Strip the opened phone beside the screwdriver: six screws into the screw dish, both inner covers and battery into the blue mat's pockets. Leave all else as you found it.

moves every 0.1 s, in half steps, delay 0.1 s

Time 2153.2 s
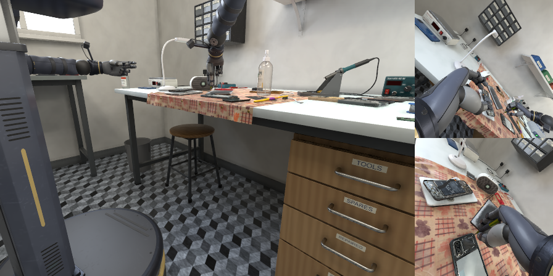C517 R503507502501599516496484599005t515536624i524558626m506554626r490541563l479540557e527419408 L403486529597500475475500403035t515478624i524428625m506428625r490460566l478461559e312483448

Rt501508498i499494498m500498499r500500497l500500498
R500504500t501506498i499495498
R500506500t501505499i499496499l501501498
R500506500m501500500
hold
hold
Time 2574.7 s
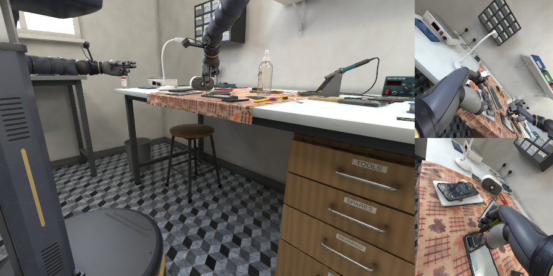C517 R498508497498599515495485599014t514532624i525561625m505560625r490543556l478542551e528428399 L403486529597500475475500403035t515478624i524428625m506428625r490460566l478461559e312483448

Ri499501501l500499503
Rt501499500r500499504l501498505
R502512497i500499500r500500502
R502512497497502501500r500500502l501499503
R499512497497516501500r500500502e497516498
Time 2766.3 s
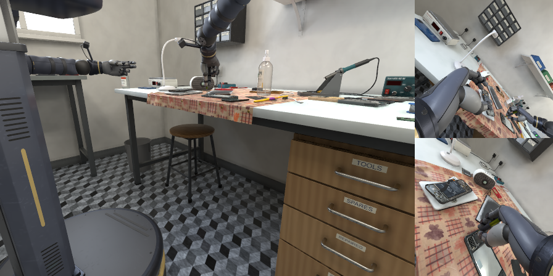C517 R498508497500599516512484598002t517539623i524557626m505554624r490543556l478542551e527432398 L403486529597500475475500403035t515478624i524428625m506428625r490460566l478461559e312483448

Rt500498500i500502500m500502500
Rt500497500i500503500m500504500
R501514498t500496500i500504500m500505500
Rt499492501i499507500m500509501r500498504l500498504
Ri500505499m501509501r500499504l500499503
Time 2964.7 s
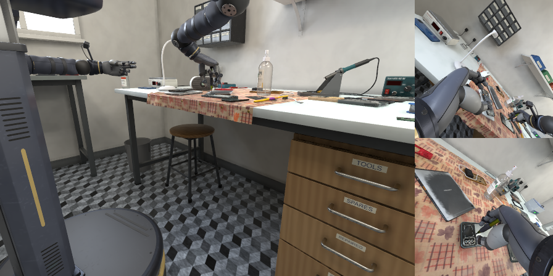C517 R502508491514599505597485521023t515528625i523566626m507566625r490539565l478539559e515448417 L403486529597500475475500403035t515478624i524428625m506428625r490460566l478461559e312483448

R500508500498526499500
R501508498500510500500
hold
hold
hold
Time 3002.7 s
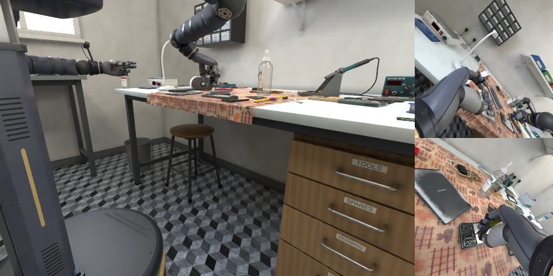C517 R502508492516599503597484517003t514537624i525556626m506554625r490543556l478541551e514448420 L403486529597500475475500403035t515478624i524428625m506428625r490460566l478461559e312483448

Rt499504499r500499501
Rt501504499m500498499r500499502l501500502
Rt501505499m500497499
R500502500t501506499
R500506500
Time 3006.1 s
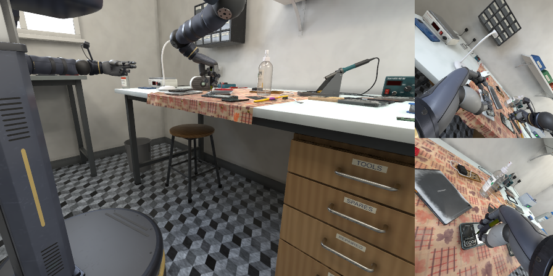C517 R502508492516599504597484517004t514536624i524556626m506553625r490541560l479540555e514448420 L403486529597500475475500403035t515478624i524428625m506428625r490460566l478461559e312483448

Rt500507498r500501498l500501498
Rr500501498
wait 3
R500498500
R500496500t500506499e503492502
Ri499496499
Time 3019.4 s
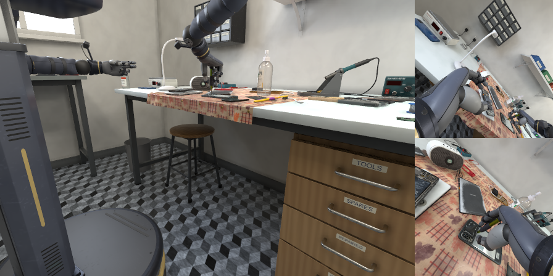C517 R503508491510599513568484571023t515528624i523566626m507567625r490541563l478540557e524438403 L403486529597500475475500403035t515478624i524428625m506428625r490460566l478461559e312483448

R499508502497580501500r500500502e454538575
R499508502498578499500l501500501e452534571
R498508503498564499500r500499501e454530556
R496508502498548499500l500500501e463524538
R498508499498526499500
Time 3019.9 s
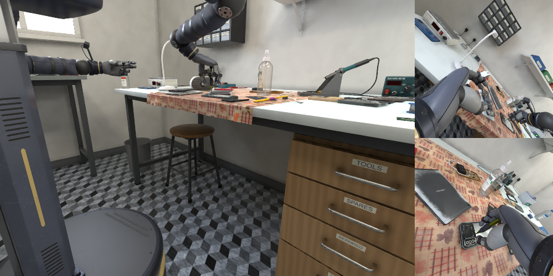C517 R502508492515599503598485510023t515528624i523566626m507566626r490541565l479540559e513448421 L403486529597500475475500403035t515478624i524428625m506428625r490460566l478461559e312483448

R501508498499510502500
R501508498499502502500
hold
hold
hold
hold
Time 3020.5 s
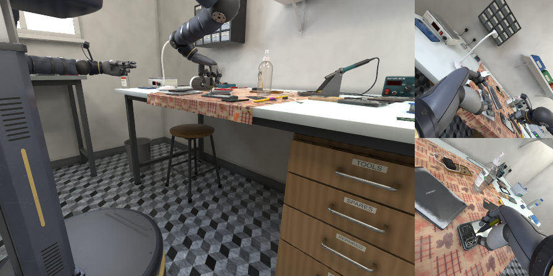C517 R502508492515599501599485498023t515528624i523566626m507566626r490540566l478539559e510450424 L403486529597500475475500403035t515478624i524428625m506428625r490460566l478461559e312483448

hold
Rt500505500i500494500m500494500
R502508501
Rt500505500i500493500m500494500
Rt500505500i500494500m500494500
hold
Rt500504500i500498499
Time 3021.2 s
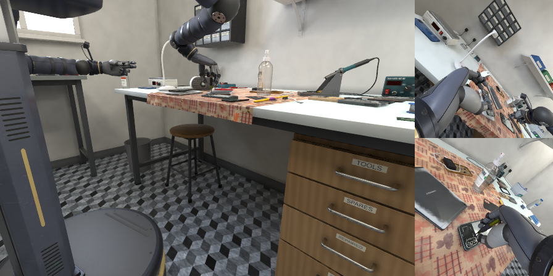C517 R502508492516599501599484498010t515534624i524559626m507559626r490540566l478539559e510450424 L403486529597500475475500403035t515478624i524428625m506428625r490460566l478461559e312483448

Rt500504498i499495498m499497498
Rt501510496i499492497m499494496r500500498l501500498
Rt501514495i498491497m499493496r500500497
Rt501515494i498490496m500493496l501500497
R499510497r500500497
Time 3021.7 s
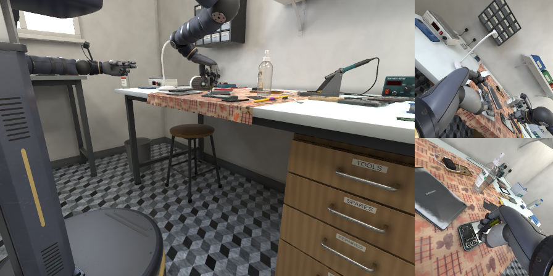C517 R502508492516599501599484498004t516537624i524556626m506556625r490540563l479540557e510450424 L403486529597500475475500403035t515478624i524428625m506428625r490460566l478461559e312483448

R500512496t501516494i498490496m500492497r500500497l500500498
R500514496l500500498
R499518497m499493497r500500497l500500498
hold
R502520497r500501497l500501498
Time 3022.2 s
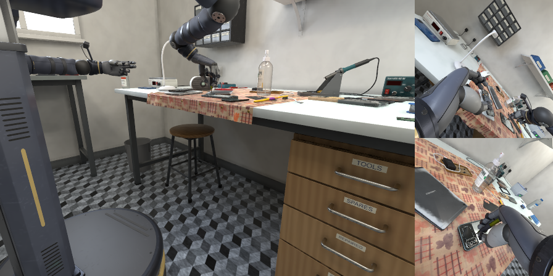C517 R502508492516599502599484498003t516538623i524556625m506555625r491540560l479540554e510450424 L403486529597500475475500403035t515478624i524428625m506428625r490460566l478461559e312483448

R502520497499498502500
R500520496497494501500
R500520496497488501500m500493496r499501499l500501498
R503520495497484501500
R503520495498482503500
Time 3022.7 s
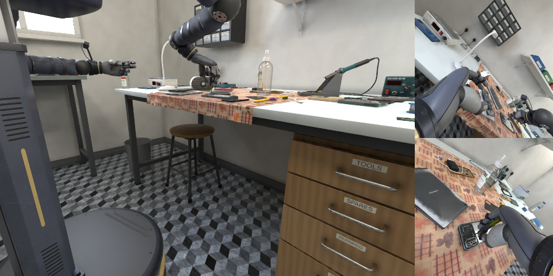C517 R502508492516599503599484504002t516538623i524556625m506554624r490541557l478541552e511450423 L403486529597500475475500403035t515478624i524428625m506428625r490460566l478461559e312483448

R503520495498478503500m500494497r500501499
R502520494497474501500
R502520494497472501500e519488479
R502520494497468501500
R502520494497466501500
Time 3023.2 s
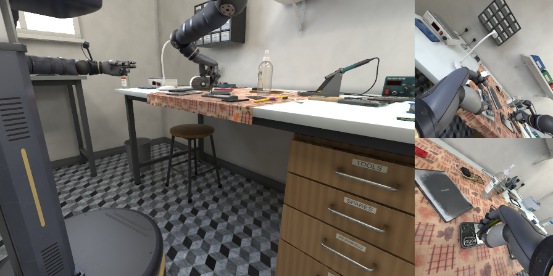C517 R502508491515599506595483526003t517538624i524557625m506554624r490542556l478541551e515447418 L403486529597500475475500403035t515478624i524428625m506428625r490460566l478461559e312483448

R502520494496466502500
R503520495498464503500
R503520495499464502500
R502520494497466501500
R503520495496466502500e516482472
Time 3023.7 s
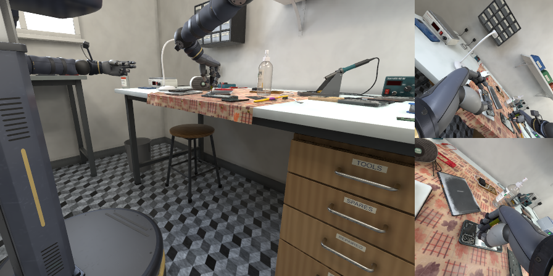C517 R502508491513599511582483555001t519538623i524557626m506552623r490542556l478541551e521443409 L403486529597500475475500403035t515478624i524428625m506428625r490460566l478461559e312483448

R503520495496464502500
R503520495497464501500
R503520495497466501500
R503520495497466501500
R503520495497466501500
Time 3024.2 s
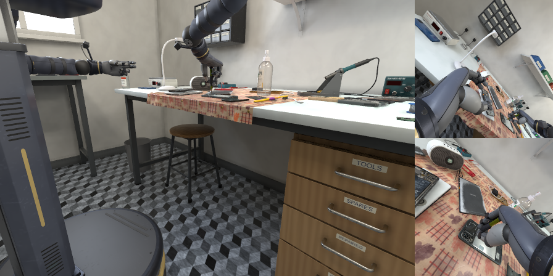C517 R503508491509599514560483578001t520539623i525557626m506551623r490542556l478541551e525438401 L403486529597500475475500403035t515478624i524428625m506428625r490460566l478461559e312483448

R504520493499466502500
R504520493499464502500
R505518496497466501500e509478487
R505520496496468502500e507478493
R504518498496470502500t496514494i497489496r500501500
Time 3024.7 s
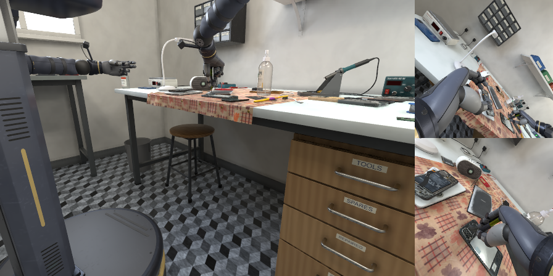C517 R503508491504599516532483593001t520539623i525557626m506552623r490542556l478541551e528432395 L403486529597500475475500403035t515478624i524428625m506428625r490460566l478461559e312483448

R505518496497474501500
R504516498497476501500
R502514497497480501500
R504514498497484501500
R504512498497488501500
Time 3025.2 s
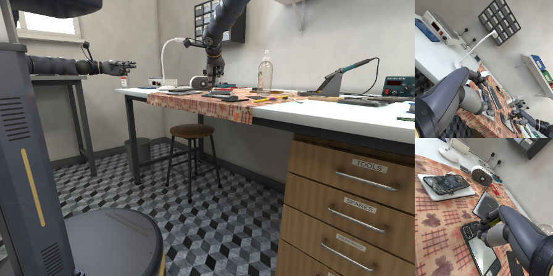C517 R503508491500599516510484598001t519539623i524557626m506552623r490543556l478541551e529427394 L403486529597500475475500403035t515478624i524428625m506428625r490460566l478461559e312483448

R501512498498492499500t495514495m500497499
R501512498
hold
hold
Rt495512495i498490496m500498498
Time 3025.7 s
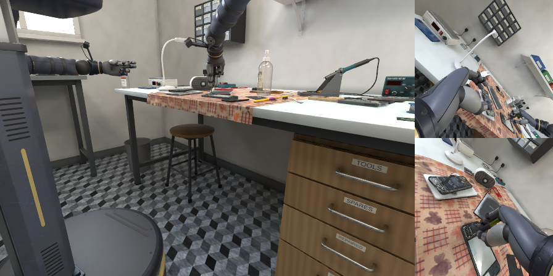C517 R503508491500599516505484599001t519539624i524557626m506552624r490543556l478541551e529426394 L403486529597500475475500403035t515478624i524428625m506428625r490460566l478461559e312483448

R501510498t494511496i498491497m500499499
R501508498t494510496
R503504499t495511496m500498499
R502500501
R502496501m500496498
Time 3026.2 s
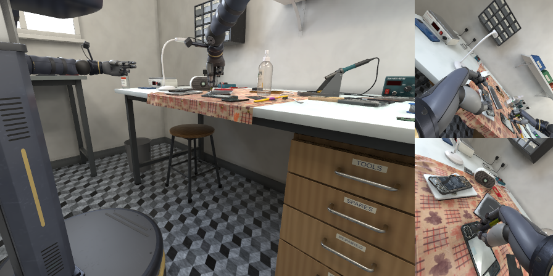C517 R503508491500599516505484599002t517538623i525557626m506553624r490543556l478541551e529425394 L403486529597500475475500403035t515478624i524428625m506428625r490460566l478461559e312483448

R500494500t497508497i498492497m500498499
R500492500t497506498i498493498
Rm500498499
Rt498505498
Rt499505498i498494498m500498499
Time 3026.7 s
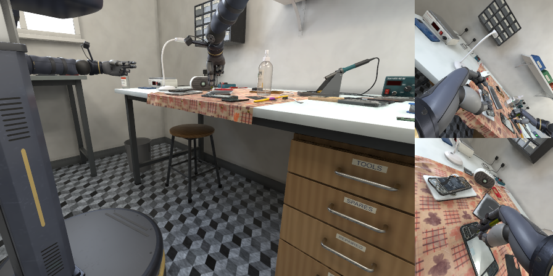C517 R503507491500599515505485599002t515538624i525557626m506554625r490543556l478541551e530424394 L403486529597500475475500403035t515478624i524428625m506428625r490460566l478461559e312483448

hold
Rt500505499
Rt500506498
hold
hold
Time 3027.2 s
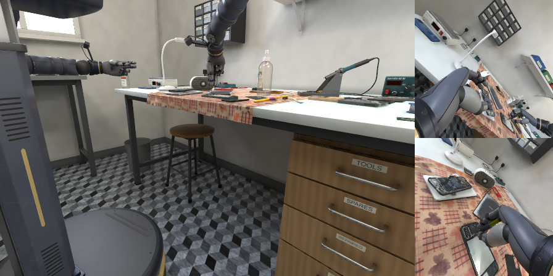C517 R503507491500599515505485599003t516538623i525557626m506554625r490543556l478541551e530424394 L403486529597500475475500403035t515478624i524428625m506428625r490460566l478461559e312483448

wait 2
R500500500500514500500t501506498i498493497m500497498
R499500502500530500500
R497500501500536500500
R497500501500536500500t501508497i498492497
R499500502500536500500m500497498e494518517
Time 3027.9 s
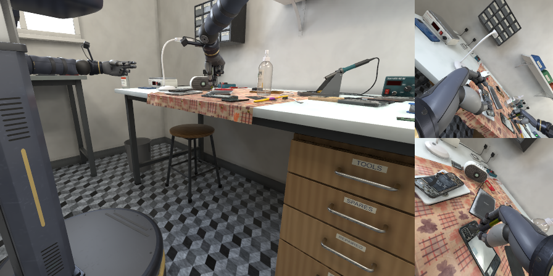C517 R503507491503599515526485595002t516538623i525557626m506553624r490543556l478541551e529429394 L403486529597500475475500403035t515478624i524428625m506428625r490460566l478461559e312483448

R499498502500536500500
R499500502500536500500
R499500502501536498500
R499500502499536497500
R499500502498536499500t502508497i497491497e487516535
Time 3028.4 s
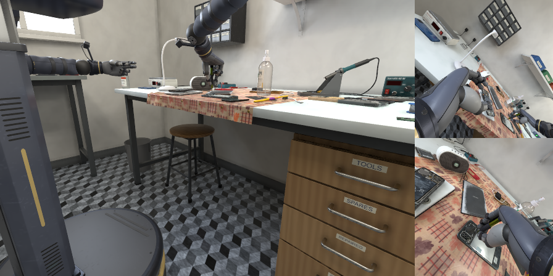C517 R503507491508599513558484580002t517538623i525557626m506553624r490543556l478541551e527435399 L403486529597500475475500403035t515478624i524428625m506428625r490460566l478461559e312483448

R496500502500536500500
R498500503500536500500
R499500502500536500500
R499500502498536499500e483514537
R499500502498536499500
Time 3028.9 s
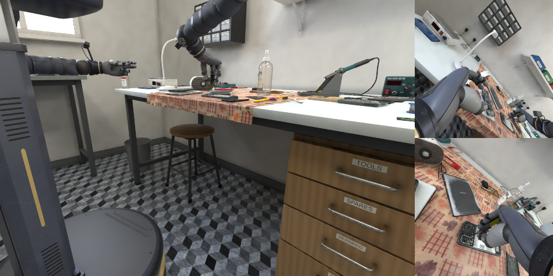C517 R503507492512599510582485556002t518538623i524557626m506553624r490543556l478541551e522440408 L403486529597500475475500403035t515478624i524428625m506428625r490460566l478461559e312483448

R499500502500536500500t501509497
R499500502500536500500
R499500502498536499500
R499500502498536499500e476514534
R499500502500532500500
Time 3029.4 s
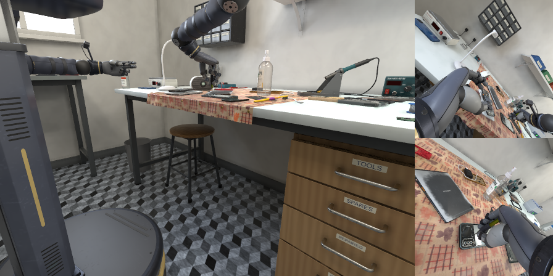C517 R503507492515599504596485524002t518538623i524557626m506553624r490543556l478541551e517445418 L403486529597500475475500403035t515478624i524428625m506428625r490460566l478461559e312483448

R499500502500520500500
hold
hold
hold
hold
hold
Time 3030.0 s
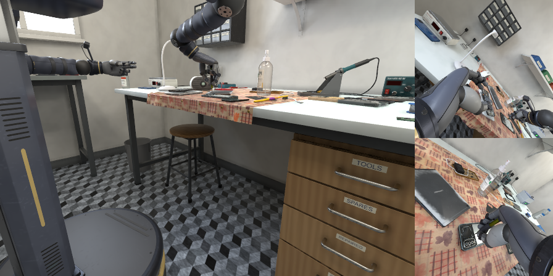C517 R503507492515599502598485512002t518538623i524557626m506553624r490543556l478541551e514446422 L403486529597500475475500403035t515478624i524428625m506428625r490460566l478461559e312483448

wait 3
R498500499500490500500
R497500498500480500500
R497502498500484500500
hold
R500502500502498501500
